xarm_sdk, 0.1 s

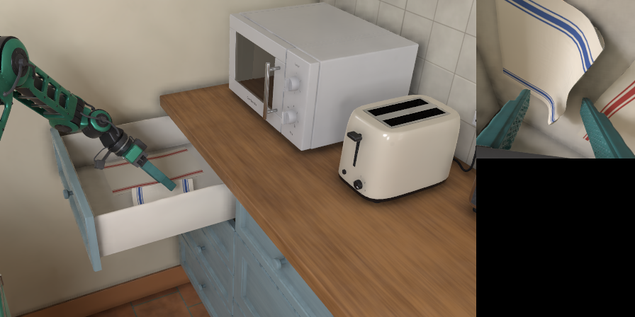R 844 347 750, 62 -29 -73, 0 93 -37, 70. Camera 446 -892 1641, 39 76 -53, 90 -45 2
arm.set_servo_cartesian([843.5, 347.4, 750.2, -153.1, 34.9, -164.0])
arm.set_gripper_position(466)

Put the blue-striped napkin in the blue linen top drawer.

arm.set_servo_cartesian([866.1, 343.5, 751.6, -163.0, 36.1, -169.4])
